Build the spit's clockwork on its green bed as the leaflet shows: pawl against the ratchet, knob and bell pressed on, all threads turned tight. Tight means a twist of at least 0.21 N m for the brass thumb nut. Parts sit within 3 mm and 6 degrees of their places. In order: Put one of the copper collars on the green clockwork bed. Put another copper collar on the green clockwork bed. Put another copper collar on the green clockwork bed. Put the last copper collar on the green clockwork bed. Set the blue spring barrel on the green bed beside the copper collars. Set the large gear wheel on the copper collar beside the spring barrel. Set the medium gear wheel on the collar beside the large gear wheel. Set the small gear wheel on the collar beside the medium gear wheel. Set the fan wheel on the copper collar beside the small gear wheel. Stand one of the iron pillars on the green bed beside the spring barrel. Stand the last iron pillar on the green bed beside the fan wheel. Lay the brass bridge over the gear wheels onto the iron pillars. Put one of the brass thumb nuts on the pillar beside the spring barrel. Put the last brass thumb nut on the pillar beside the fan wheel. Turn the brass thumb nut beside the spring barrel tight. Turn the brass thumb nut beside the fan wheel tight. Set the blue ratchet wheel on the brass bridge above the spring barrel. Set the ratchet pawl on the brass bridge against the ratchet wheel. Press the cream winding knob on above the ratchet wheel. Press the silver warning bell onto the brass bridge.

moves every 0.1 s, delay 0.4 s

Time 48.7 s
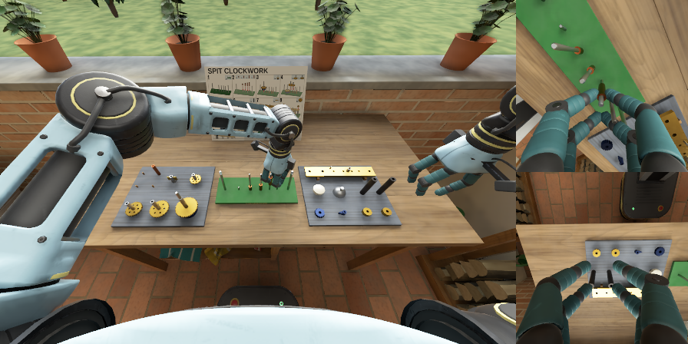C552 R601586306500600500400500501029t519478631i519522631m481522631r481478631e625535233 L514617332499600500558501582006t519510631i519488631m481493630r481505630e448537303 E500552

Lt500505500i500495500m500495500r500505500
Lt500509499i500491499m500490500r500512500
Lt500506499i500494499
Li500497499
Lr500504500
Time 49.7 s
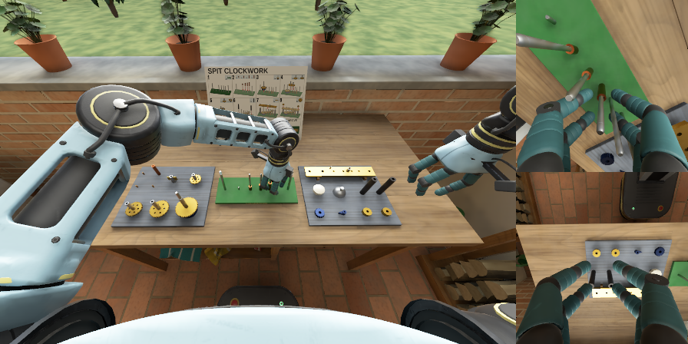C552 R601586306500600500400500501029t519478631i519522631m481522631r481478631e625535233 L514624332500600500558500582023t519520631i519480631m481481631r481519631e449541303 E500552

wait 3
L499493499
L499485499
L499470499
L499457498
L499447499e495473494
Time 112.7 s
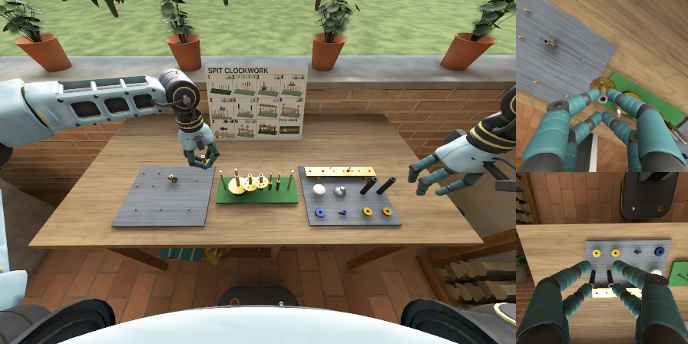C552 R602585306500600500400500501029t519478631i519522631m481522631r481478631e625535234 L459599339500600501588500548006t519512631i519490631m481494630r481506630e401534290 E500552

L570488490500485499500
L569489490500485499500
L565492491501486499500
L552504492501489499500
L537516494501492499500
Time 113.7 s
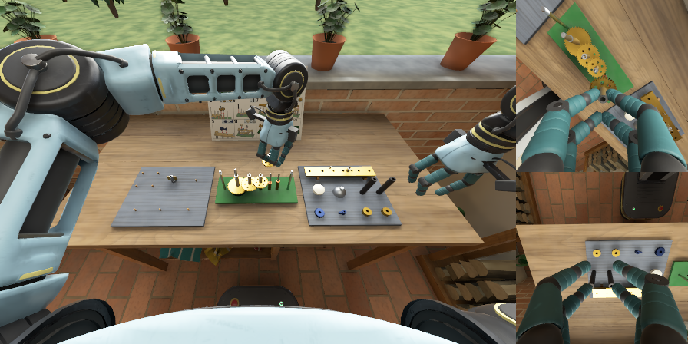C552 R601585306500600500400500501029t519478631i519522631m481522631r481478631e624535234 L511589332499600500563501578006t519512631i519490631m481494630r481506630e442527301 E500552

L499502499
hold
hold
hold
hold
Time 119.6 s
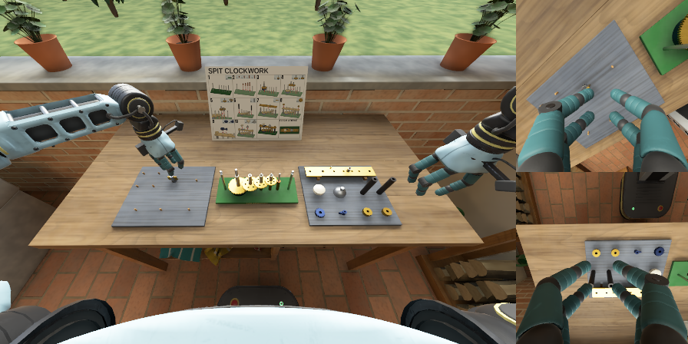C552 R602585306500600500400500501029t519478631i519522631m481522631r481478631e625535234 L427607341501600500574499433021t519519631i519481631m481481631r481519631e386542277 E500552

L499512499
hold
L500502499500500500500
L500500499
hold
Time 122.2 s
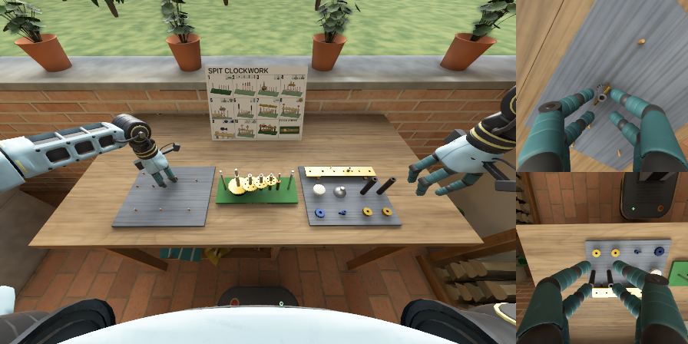C552 R602585306500600500400500501029t519478631i519522631m481522631r481478631e625535234 L417627342500600500559500420021t519519631i519481631m481481631r481519631e385548277 E500552

Lt500496500i500505500m500505500r500495500
Lt500496500i500505500m500505500r500495500
Lt500501500i500501500m500505500r500495500
Lt500501500i500500499m500505500r500495500
Lm500505500r500495500
Lt500497499i500506498m500502499r500497499
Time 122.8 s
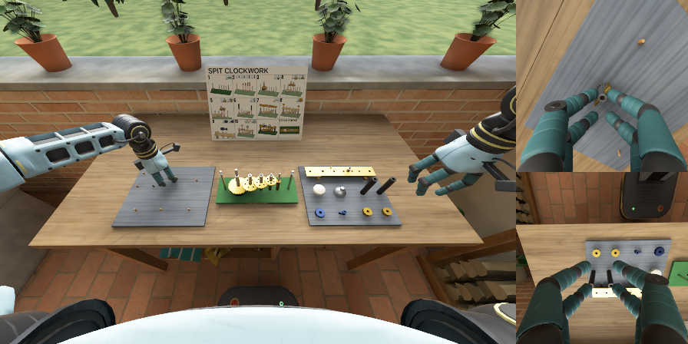C552 R602585306500600500400500501029t519478631i519522631m481522631r481478631e625535234 L417627342500600500559500420009t519513631i519488631m481488631r481512631e385548277 E500552

Lt500493498i500511496m500506496r500493496
Lt500495498i500509497m500504497r500496497
Li500507498r500496498
Li500507498m500504498r500496498
Lt500495499i500508497m500505498
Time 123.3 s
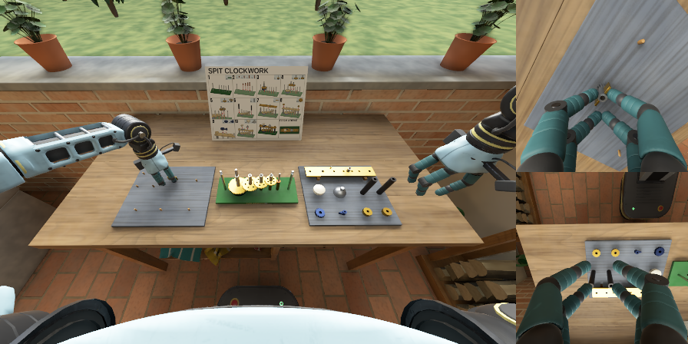C552 R602585306500600500400500501029t519478631i519522631m481522631r481478631e625535234 L417627342500600500559500420009t519514631i519488631m481493631r481507632e385548277 E500552

Lr500495498
Li500509497
Lt500495498
Lm500506498
L500496499i500510496r500494497
L500489499m500506497
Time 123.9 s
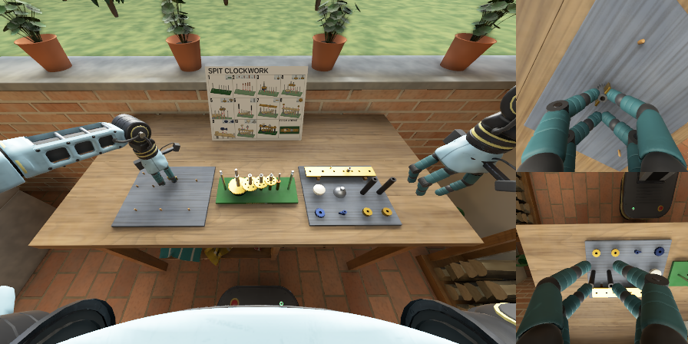C552 R602585306500600500400500501029t519478631i519522631m481522631r481478631e625535234 L417627342500600500559500420007t519512631i519489631m481493630r481506630e385548277 E500552

L505476499t500494498
L513460498m500507497r500493497e500485498
L525450496i500511496e504481503
L537447495t500493497i500512494m500508496r500492496
L549452494500499500500t500492497i500513494m500509496r500491496
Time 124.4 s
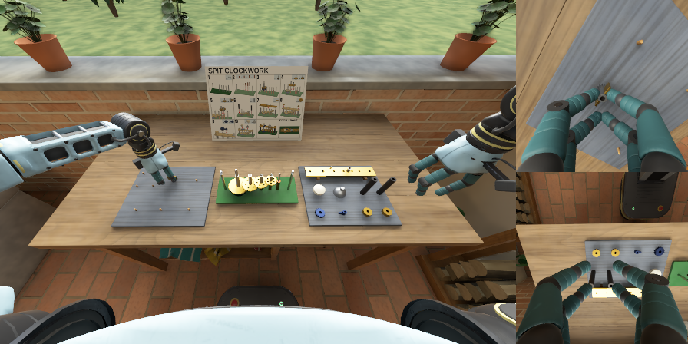C552 R602585306500600500400500501029t519478631i519522631m481522631r481478631e625535233 L417625342500600500559500420007t519512631i519490632m481494630r481506630e385548276 E500552

L559462493i500514493m500511495r500489495
L565472492
L568480492499499500500
L569484492e534486529
L569486492e537486528
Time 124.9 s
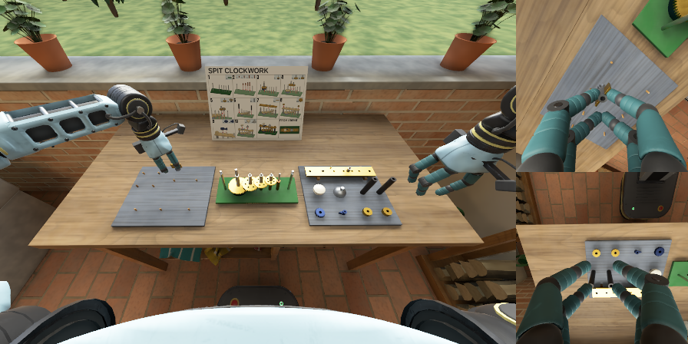C552 R602585306500600500400500501029t519478631i519522631m481522631r481478631e625535234 L430606341500600501560501420006t519512631i519490631m481494630r481506630e386541278 E500552

L569486492500499499500e541486527
L570486491
L570486491
L570487491500499499500
L569487492
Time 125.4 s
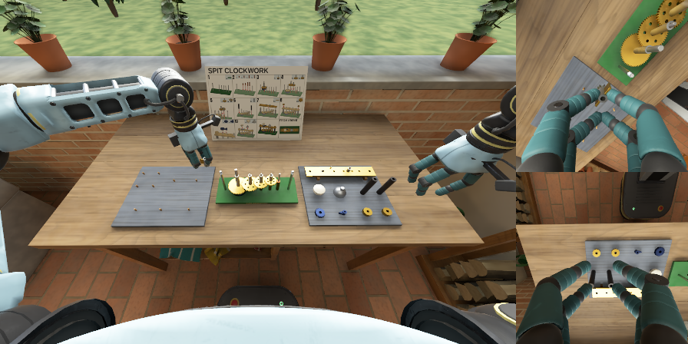C552 R602585306500600500400500501029t519478631i519522631m481522631r481478631e625535233 L459598338499600500561500421006t519512631i519490631m481494630r481506630e398535288 E500552

L569487492501499499500
L568488492501499499500
L566489492
L558497492e553499505
L545510494500499499500
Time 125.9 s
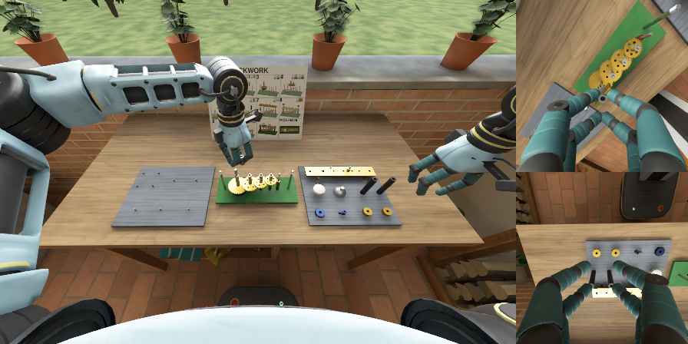C552 R602585306500600500400500501029t519478631i519522631m481522631r481478631e625535233 L488592335499600499562500421006t519512631i519490631m481494630r481506630e418531298 E500552

L529521496
L514527498
L503525499
L499519499501500499500
L498511499
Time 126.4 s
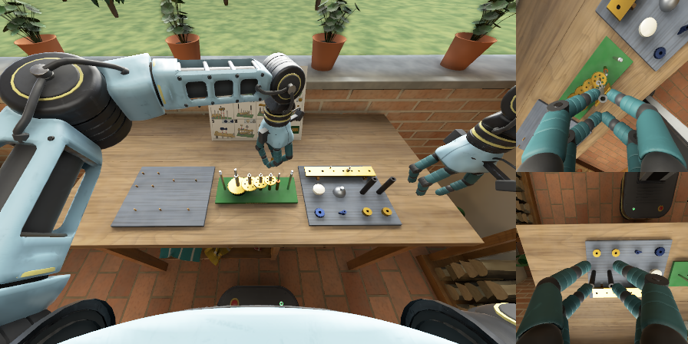C552 R601585306500600500400500501029t519478631i519522631m481522631r481478631e624535234 L512591332499600499563500422006t519512631i519490631m481494630r481506630e440531302 E500552

hold
hold
hold
hold
hold
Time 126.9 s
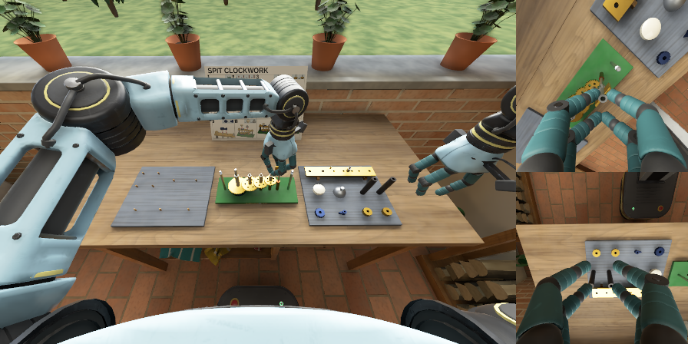C552 R601585306500600500400500501029t519478631i519522631m481522631r481478631e625535233 L514600331500600500563500422006t519512631i519490631m481494630r481506630e444535303 E500552

hold
hold
L498499499
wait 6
L499500500500501500500
L500501500500502500500
L500505500500503500500
L500508500
L499509499
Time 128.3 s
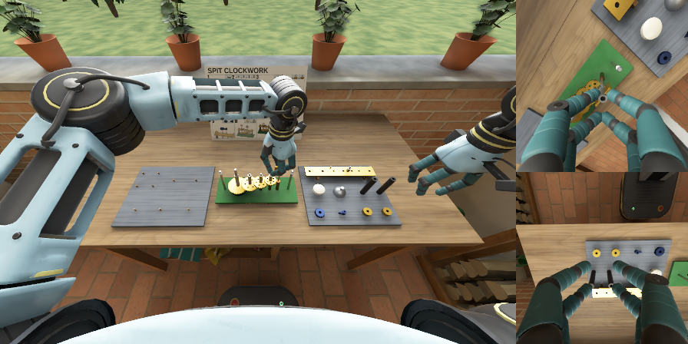C552 R601585306500600500400500501029t519478631i519522631m481522631r481478631e625535233 L514600331500600500563500422006t519512631i519490631m481494630r481506630e443535303 E500552

L499508499
L499506499
hold
L499502499
hold
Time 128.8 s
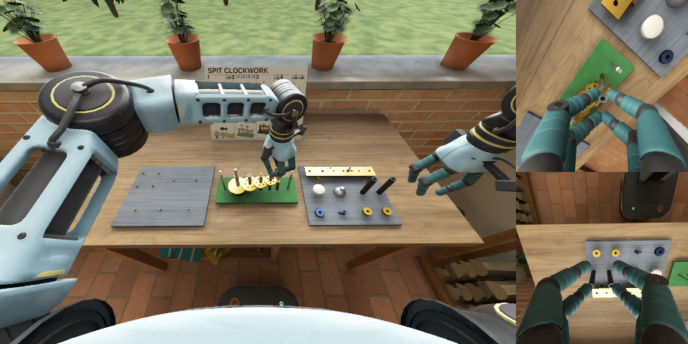C552 R601585306500600500400500501029t519478631i519522631m481522631r481478631e625535233 L514602332500600500561500421006t519512631i519490631m481494630r481506630e444536303 E500552

hold
hold
L498506499
L498513499
L499519499
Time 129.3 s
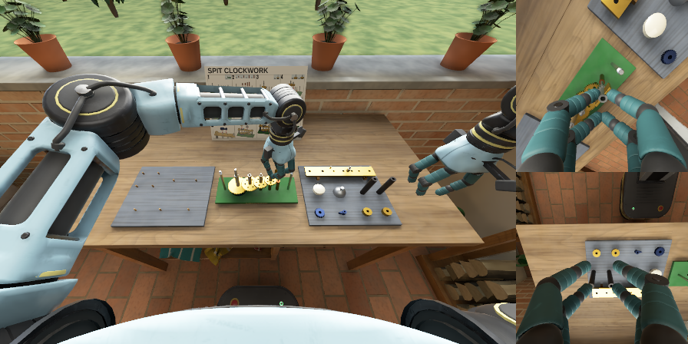C552 R601585306500600500400500501029t519478631i519522631m481522631r481478631e625535233 L514604332500600500561500421006t519512631i519490631m481494630r481506630e444537303 E500552

L499521499
L499517499
L499512499t500494497i500510495m500508496r500492496
Lt500498499i500504499m500503499r500497499
Lt500501500i500499500m500499500r500501500
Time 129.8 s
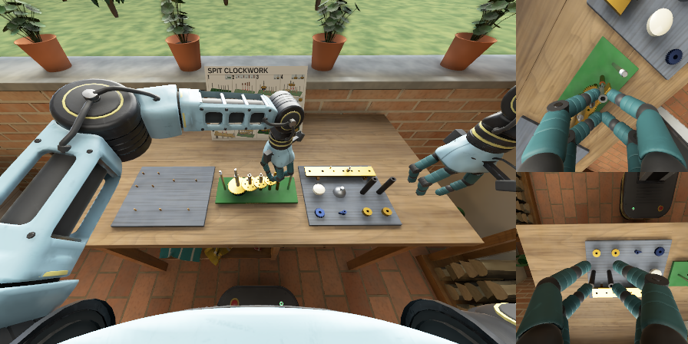C552 R601585306500600500400500501029t519478631i519522631m481522631r481478631e625535233 L514608332500600500561500421006t519512631i519490631m481494630r481506630e444539303 E500552

Lt500503500i500497500m500497500r500503500
Lt500505500i500495500m500495500r500505500
Lt500508500i500492499m500490500r500510500
Lt500504500i500494500
Lt500501500m500492501r500507501
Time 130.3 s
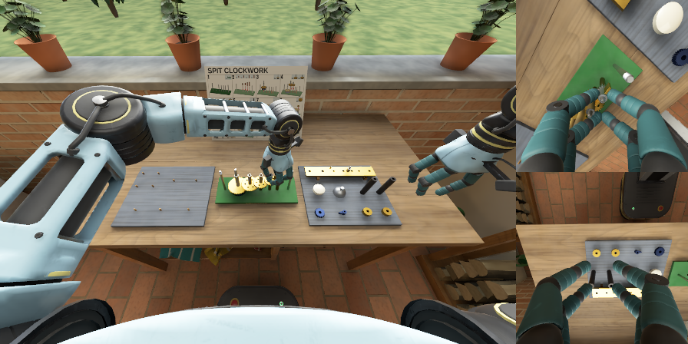C552 R601585306500600500400500501029t519478631i519522631m481522631r481478631e625535233 L514613332500600500561500421008t519514631i519489631m481493630r481507631e445541304 E500552

Lm500494501
Lm500497500r500502500
Lm500499500
Lr500501500
hold
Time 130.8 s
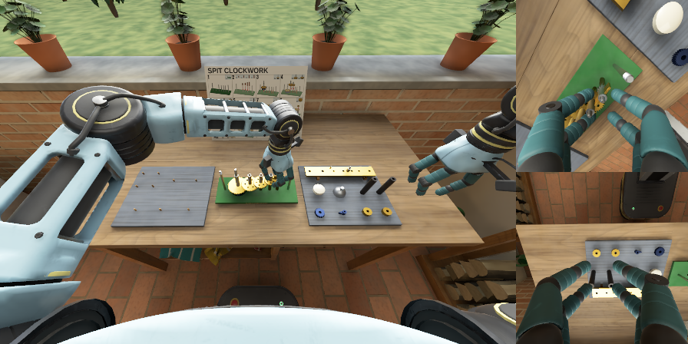C552 R601585306500600500400500501029t519478631i519522631m481522631r481478631e625535234 L514613332500600500561500421021t519519631i519482631m481483631r481517631e445541304 E500552

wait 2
R500501500500500501500e501505503
R502504503501500503500e502512504
R503508507501499505500e504521505
R503513512502497507500e504527510
R500517518502495508500e504531516
R495520524502492508500
R489520529501489506500e499532532 Le501501499
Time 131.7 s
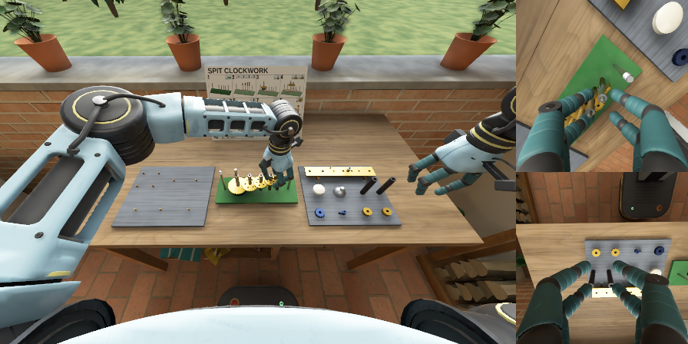C552 R602586307498600500400498501029t519478631i519522631m481522631r481478631e625537234 L514613332500600500561500421021t519519631i519482631m481481631r481518631e445541304 E500552

R484518533501486503500e495527539 Le501501499
R480513536501484500500e493518544
R480507537501483496500e490508546
R482501535502483493500e488499544
R486496531502485490500e488492539
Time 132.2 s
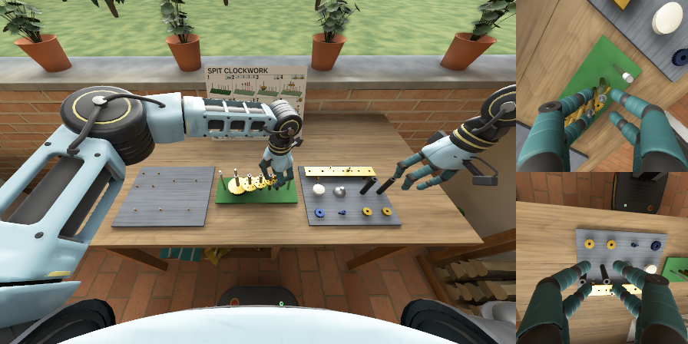C552 R601593315488599501401488493029t519478631i519522631m481522631r481478631e626549240 L514613332500600500561500421021t519519631i519482631m481481631r481518631e444541304 E500552

R490493525502488490500e488488531 Le502501500
R494492518502491491500e489489523
R497493511501494494500e493493514
Re496495508
hold
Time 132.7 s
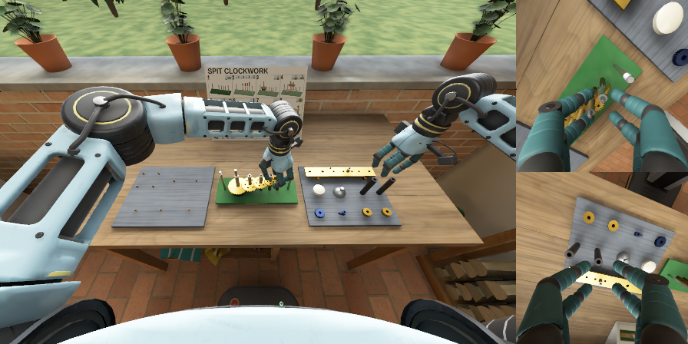C552 R594597331493600499405493469029t519478631i519522631m481522631r481478631e622553258 L514613332500600500561500421021t519519631i519482631m481481631r481518631e445541304 E500552

R499499500
hold
hold
hold
hold
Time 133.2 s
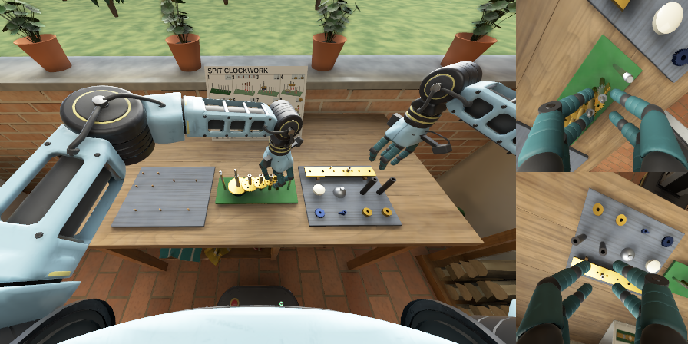C552 R594595335500600499407499462029t519478631i519522631m481522631r481478631e620549263 L514613332500600500561500421021t519519631i519482631m481481631r481518631e445541304 E500552

hold
R498499499
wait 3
R499501499 L499498499
R499511498 L498492499
R499523498 L497483499500499500500
R499530498 L491468498500495500500
R498529499 L483458498500490500500
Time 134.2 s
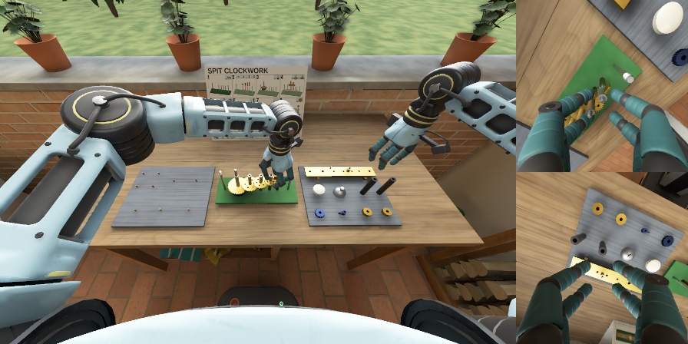C552 R593595335500600500407500462029t519478631i519522631m481522631r481478631e620549264 L514613332500600500561500421021t519519631i519482631m481481631r481518631e445541304 E500552

R498523498 L473459497500485500500
R498515498 L464468496500480500500
R499508499 L459479495500477500500e464483492
R499504499 L456487495500475500500
L456492495499475500500
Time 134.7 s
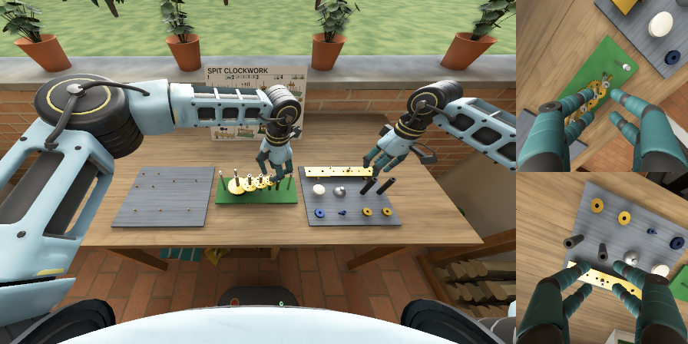C552 R593603335500600499407499462029t519478631i519522631m481522631r481478631e620551263 L512605332500600500565500424021t519519631i519482631m481481631r481518631e441537303 E500552

L456493495499474500500
L456494495499475501500
L456494495499475501500
L456494495499475501500
L455494495500474500500
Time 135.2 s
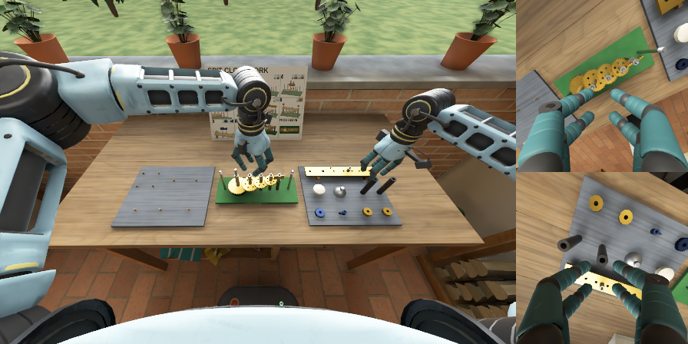C552 R593607335500600499407500462029t519478631i519522631m481522631r481478631e620552263 L495595330501600501587500450021t519519631i519482631m481481631r481518631e426530300 E500552

L455494495500474500500
L456494495500474500500e469496480
L456494495499475501500
L456494496499475501500
L456494496499475501500
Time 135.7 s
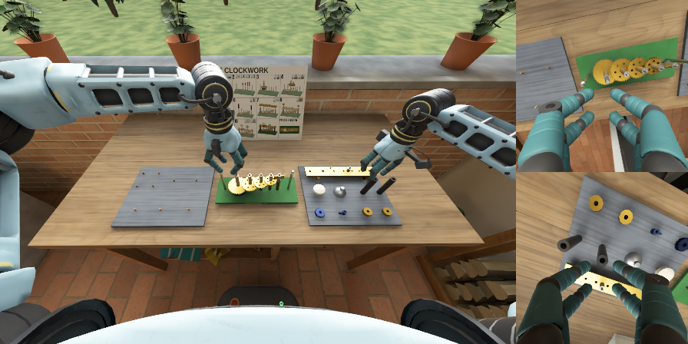C552 R593607335500600500407499462029t519478631i519522631m481522631r481478631e620552263 L477592329501600501599499484021t519519631i519482631m481481631r481518631e411528294 E500552

L456494495499475500500
L456494495500475500500
L456494495500474501500
L457494495500474501500
L457494495499475501500
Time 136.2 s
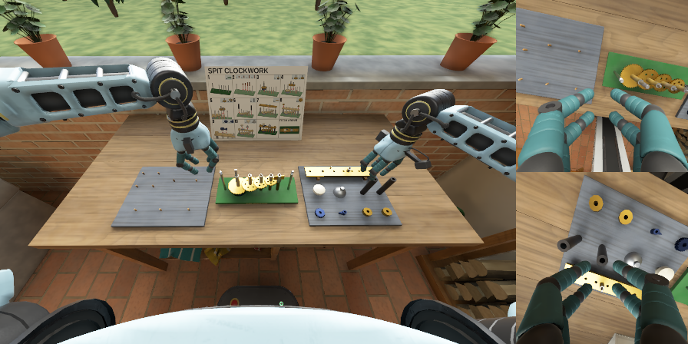C552 R593608335500600500407499462029t519478631i519522631m481522631r481478631e620553263 L461590328500600500599500517021t519519631i519482631m481481631r481518631e398527285 E500552

R500500499 L457494495499475501500e481505475
L456494496500475501500
L457494496500475501500
L457494496500475500500
L458494495500476500500
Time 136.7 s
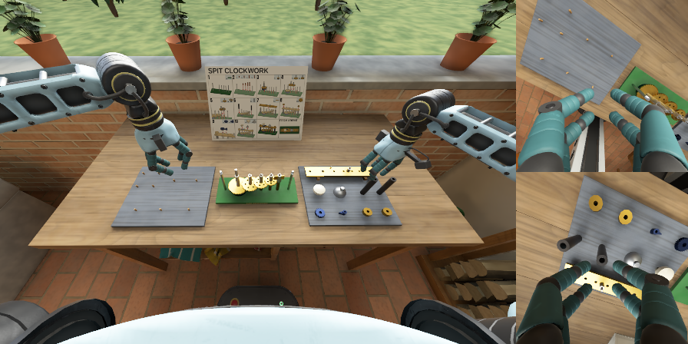C552 R593608335500600500407500462029t519478631i519522631m481522631r481478631e621553263 L443588327501600500586499551021t519519631i519482631m481481631r481518631e387530274 E500552

L460494496500477501500
L468496496500481501500
L477497497499486501500
L487498498
hold
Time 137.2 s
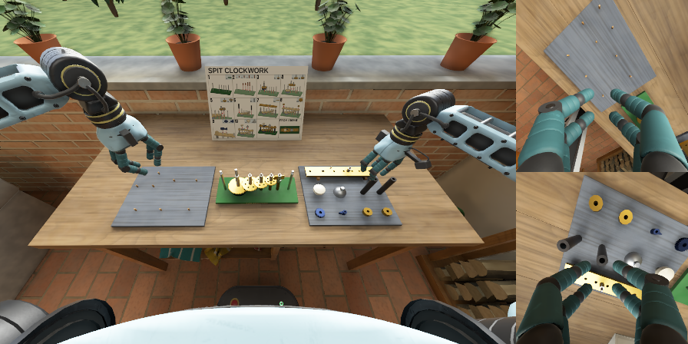C552 R594608335500600500407500462029t519478631i519522631m481522631r481478631e621553263 L426585325501600500563499578021t519519631i519482631m481481631r481518631e379534264 E500552

L498499499
hold
hold
hold
hold
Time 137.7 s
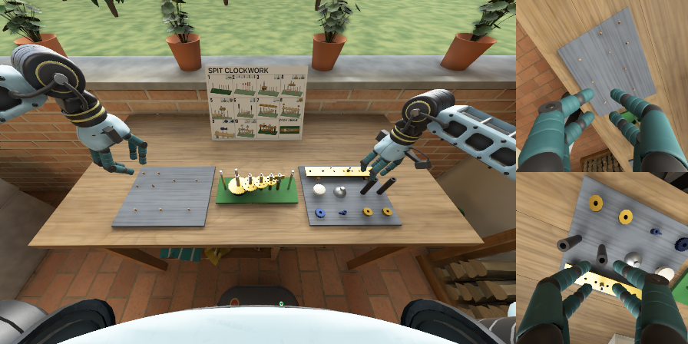C552 R594608335500600500407500462029t519478631i519522631m481522631r481478631e621553263 L417584325500600500547500588021t519519631i519482631m481481631r481518631e377537259 E500552

L501500499
R501499499
hold
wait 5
R500506497
R500512496
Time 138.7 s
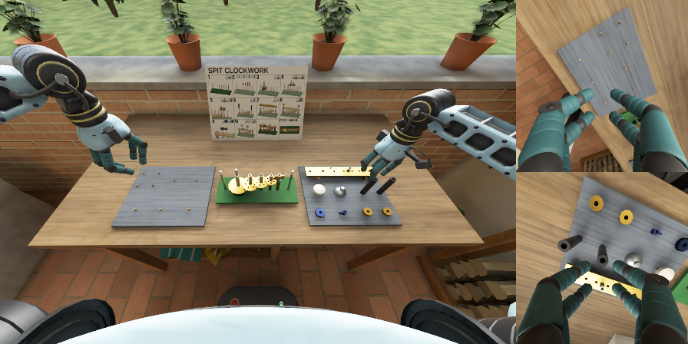C552 R594608335500600500407500462029t519478631i519522631m481522631r481478631e621553263 L417584325500600500547500588021t519519631i519482631m481481631r481518631e377537260 E500552

R500518496
R500519497
R500516498
R500511499
hold
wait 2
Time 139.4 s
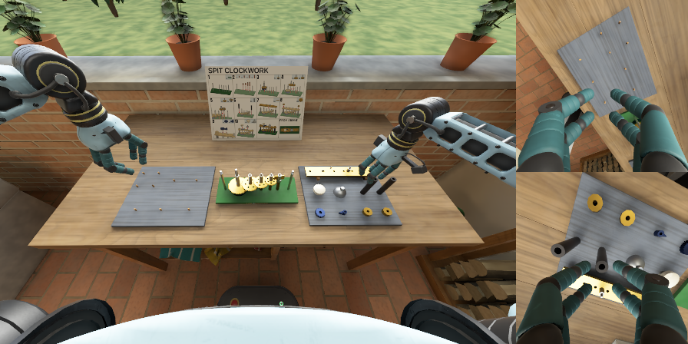C552 R594613334500600499407500462029t519478631i519522631m481522631r481478631e621554263 L417584325500600500547500588021t519519631i519482631m481481631r481518631e377537260 E500552

Rt500505500i500494500m500494500r500506500
hold
Rt500506500
Rt500506500i500494500m500494500r500506500
Rt500505500i500494500m500494500r500506500
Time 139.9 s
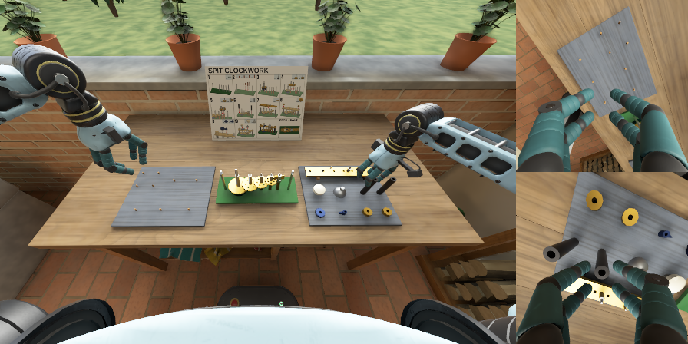C552 R594615334500600500407500462028t519478631i519522631m481522631r481478631e621554263 L417584325500600500547500588021t519519631i519482631m481481631r481518631e377537260 E500552

Rt500506500i500494500m500494500r500506500
Rt500500499i500500499m500494500r500506500
Rt500500499i500500499m500494500r500506500
Rm500494500r500506500
Rt500501499i500497499m500498499r500502499
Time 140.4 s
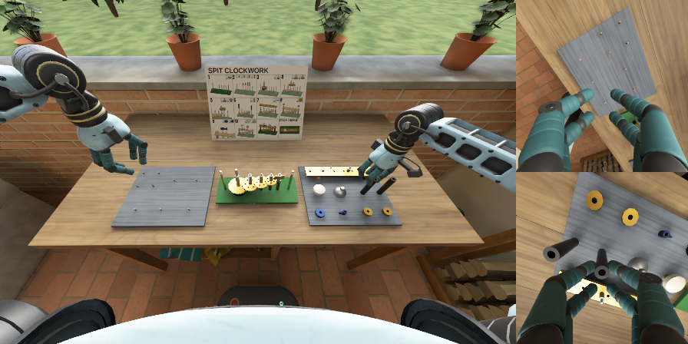C552 R594615334500600500407500462014t519485632i519515632m481513631r481487631e621554263 L417584325500600500547500588021t519519631i519482631m481481631r481518631e377537260 E500552

Rt500506498i500491497m500494497r500506497
Rt500510497i500485495m500489494r500511494
Rt500512496i500482493m500486492r500514492
Ri500483493
Rm500487493r500513493
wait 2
